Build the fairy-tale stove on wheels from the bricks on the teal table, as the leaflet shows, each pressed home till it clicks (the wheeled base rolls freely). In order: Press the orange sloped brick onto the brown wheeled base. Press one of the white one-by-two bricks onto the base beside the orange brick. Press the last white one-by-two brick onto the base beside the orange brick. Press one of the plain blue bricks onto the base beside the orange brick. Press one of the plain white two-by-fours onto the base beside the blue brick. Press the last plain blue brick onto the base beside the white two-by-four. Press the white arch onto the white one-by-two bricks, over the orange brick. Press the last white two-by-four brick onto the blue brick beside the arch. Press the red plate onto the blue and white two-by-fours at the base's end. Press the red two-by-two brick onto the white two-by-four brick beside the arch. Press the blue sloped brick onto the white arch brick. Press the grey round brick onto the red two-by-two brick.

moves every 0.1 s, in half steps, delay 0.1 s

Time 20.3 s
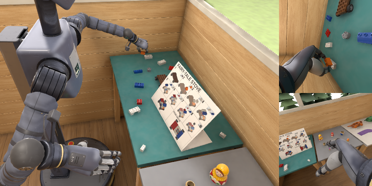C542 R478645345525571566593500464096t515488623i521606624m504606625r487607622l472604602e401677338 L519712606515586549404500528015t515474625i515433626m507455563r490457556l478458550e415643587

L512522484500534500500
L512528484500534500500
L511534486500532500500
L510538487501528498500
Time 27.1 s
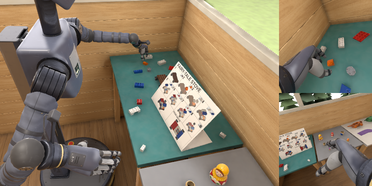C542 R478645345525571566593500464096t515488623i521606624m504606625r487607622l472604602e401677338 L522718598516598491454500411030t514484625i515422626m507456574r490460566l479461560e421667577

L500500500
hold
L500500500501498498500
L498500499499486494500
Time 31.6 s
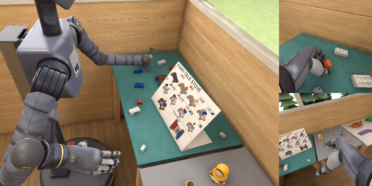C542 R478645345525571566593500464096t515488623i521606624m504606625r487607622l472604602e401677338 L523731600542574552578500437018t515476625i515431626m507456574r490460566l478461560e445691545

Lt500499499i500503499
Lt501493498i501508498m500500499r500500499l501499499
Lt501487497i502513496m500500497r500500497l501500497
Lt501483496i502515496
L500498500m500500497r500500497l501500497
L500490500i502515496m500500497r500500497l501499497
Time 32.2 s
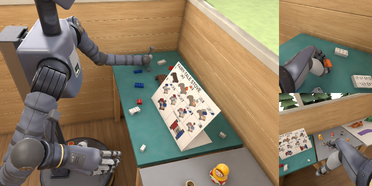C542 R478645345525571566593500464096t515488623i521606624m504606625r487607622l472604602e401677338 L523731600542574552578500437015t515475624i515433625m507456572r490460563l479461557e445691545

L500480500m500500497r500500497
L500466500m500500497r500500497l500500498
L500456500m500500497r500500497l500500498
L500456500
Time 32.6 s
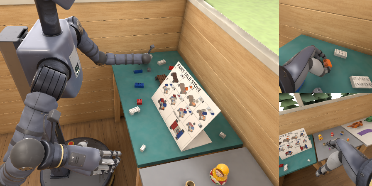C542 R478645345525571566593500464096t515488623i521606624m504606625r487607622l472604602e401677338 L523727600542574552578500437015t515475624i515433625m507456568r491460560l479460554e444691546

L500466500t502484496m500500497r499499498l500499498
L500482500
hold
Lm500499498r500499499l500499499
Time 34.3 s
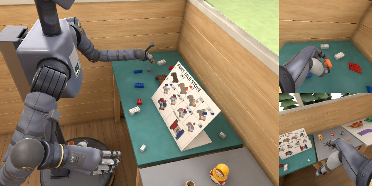C542 R478645345525571566593500464096t515488623i521606624m504606625r487607622l472604602e401677338 L534711578563575519529500404015t515474624i515433625m507455563r490458556l478459551e432689554

L515494474498540499500
L514492475498538499500
L512494474500538500500
L513494477500540500500e479474534
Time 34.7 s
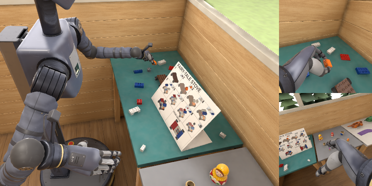C542 R478645345525571566593500464096t515488623i521606624m504606625r487607622l472604602e401677338 L537710573566575502504500400015t515474624i515433625m507455563r490458556l478459551e428687558

L513496477499540502500e482470537
L514494478499538502500e486470535
L514496475500538500500e488470531
L514496475500540500500
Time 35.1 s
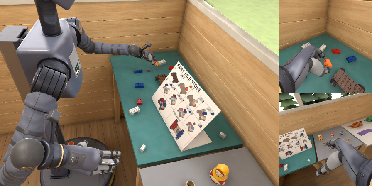C542 R478645345525571566593500464096t515488623i521606624m504606625r487607622l472604602e401677338 L540709566563575481472500404015t515474624i515433625m507455563r490458556l478459551e424680567

L514496475500540500500
L516496477498538499500
L517496475498538499500
L518498473499540502500
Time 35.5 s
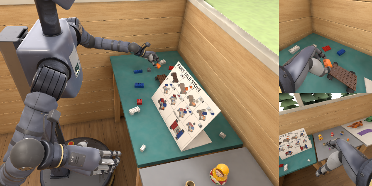C542 R478645345525571566593500464096t515488623i521606624m504606625r487607622l472604602e401677338 L543708560557575466449500414015t515474624i515433625m507455563r490458556l478459551e423675571

L519498472500540500500
L519498469500538500500
L520498468500538500500
L523498464500538500500
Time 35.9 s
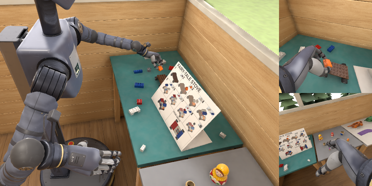C542 R478645345525571566593500464096t515488623i521606624m504606625r487607622l472604602e401677338 L547708552542575450424499435015t515474624i515433625m507455563r490458556l478459551e429666577

L523500460500538500500
L526502454499540502500
L529504449499538502500
L530508445500536500500
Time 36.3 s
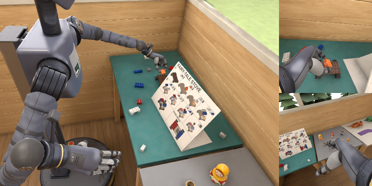C542 R478645345525571566593500464096t515488623i521606624m504606625r487607622l472604602e401677338 L551708544528575440410499456015t515474624i515433625m507455563r490458556l478459551e436662578

L528514444500532500500
L525518451500522500500
L519520462500512500500
L509520479501506498500
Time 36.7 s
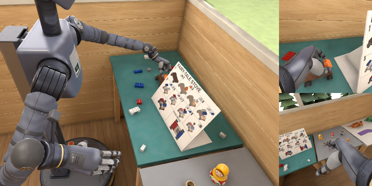C542 R478645345525571566593500464096t515488623i521606624m504606625r487607622l472604602e401677338 L557712532515575436403499475015t515474624i515433625m507455563r490458556l478459551e447667571

L502516494
L499514502500500500500
L500510500
L500506500
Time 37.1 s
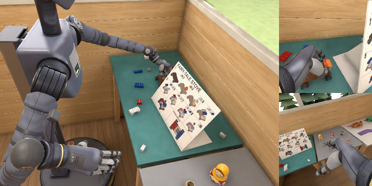C542 R478645345525571566593500464096t515488623i521606624m504606625r487607622l472604602e401677338 L557715532515575436403499476015t515474624i515433625m507455563r490458556l478459551e448668570

hold
L500500500
L500500500
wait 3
L499508502
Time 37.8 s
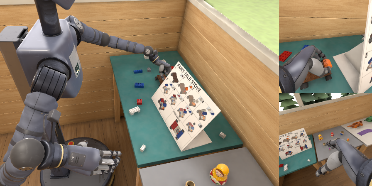C542 R478645345525571566593500464096t515488623i521606624m504606625r487607622l472604602e401677338 L558716531515575436403499476015t515474624i515433625m507455563r490458556l478459551e448668569

L499518504
L499526504
L499526502
L498522499
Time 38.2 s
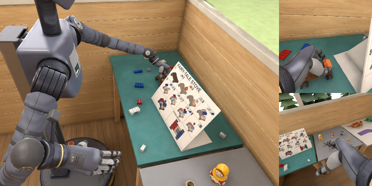C542 R478645345525571566593500464096t515488623i521606624m504606625r487607622l472604602e401677338 L557719532515575436403499476015t515474624i515433625m507455563r490458556l478459551e448670568

L500514500
L502508501500494500500
L502504501500490500500e498494506
L502504501500504500500e507494501
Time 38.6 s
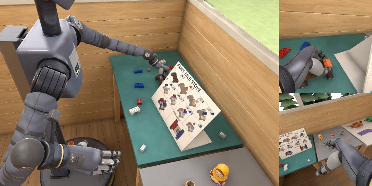C542 R478645345525571566593500464096t515488623i521606624m504606625r487607622l472604602e401677338 L558722532517575436404499473015t515474624i515433625m507455563r490458556l478459551e448671568

L503502502500518500500e516498492
L501502498500504500500
L497502498500486500500
L496502499500496500500
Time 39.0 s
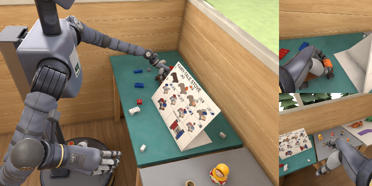C542 R478645345525571566593500464096t515488623i521606624m504606625r487607622l472604602e401677339 L558722532515575436403499476015t516475624i515433625m507455563r490458556l478459551e450670567

L496502499500514500500
L498502499500504500500e502494504
L498502499500484500500e491486515
L499504502500488500500
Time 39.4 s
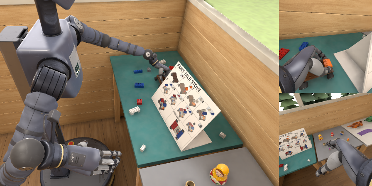C542 R478645345525571566593500464096t515488623i521606624m504606625r487607622l472604602e401677338 L557722532517575436403499474015t516474624i515433625m507455563r490458556l478459551e449669569

L502506501500504500500
L503508500500508500500
L503510500
Lt498485496r500499500
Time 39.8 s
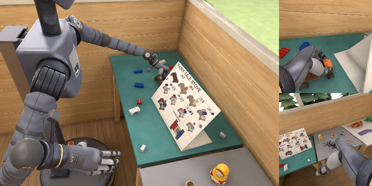C542 R478645345525571566593500464096t515488623i521606624m504606625r487607622l472604602e401677338 L557723532515575436403500476015t517475624i515434625m507455563r490458556l478459551e449669568

hold
hold
hold
hold
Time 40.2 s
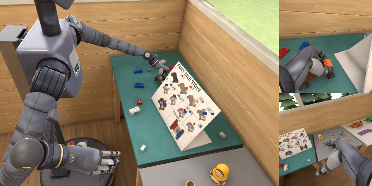C542 R478645345525571566593500464096t515488623i521606624m504606625r487607622l472604602e401677338 L557723532515575436403499476016t517475624i515434625m507455563r490457556l478459551e449669568

L500504500
L500498500
L500494500
L500490500
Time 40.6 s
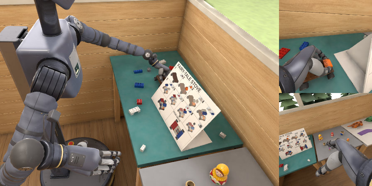C542 R478645345525571566593500464096t515488623i521606624m504606625r487607622l472604602e401677338 L557722532515575436403499476015t516475624i515434625m507455563r490457556l478459551e449669568

L500488500
L500490500
L500494500
hold
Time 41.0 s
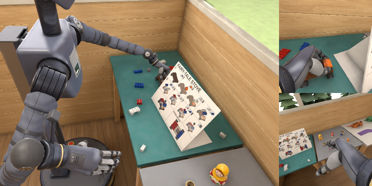C542 R478645345525571566593500464096t515488623i521606624m504606625r487607622l472604602e401677338 L557721532515575436403499476015t514475624i515433625m507455563r490457556l478459551e449668569

hold
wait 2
L499504502
L499510502500502500500
L500514500
